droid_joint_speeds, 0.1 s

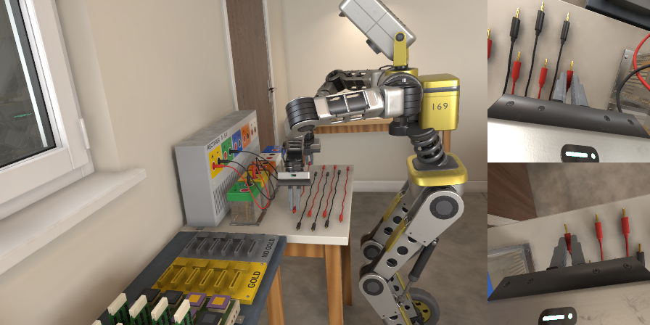R joints 92 42 -124 104 71 -80 -24, 410 -290 38, 1 -42 -91, -100 -4 0, 10. L joints 91 28 -124 103 78 -82 -10, 395 203 32, -1 42 -91, 100 3 0, 10. Torso joints 371. Base. Camera 144 1418 579, 31 -91 -29, -95 -29 -11

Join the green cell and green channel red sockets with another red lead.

[0.93, 0.01, -0.25, 0.63, 0.40, 0.01, -0.07, 1.00, 0.57, 0.53, 0.15, 0.60, 0.18, 0.05, 0.18, 1.00, -0.061, 0.000, 0.000, 0.00]
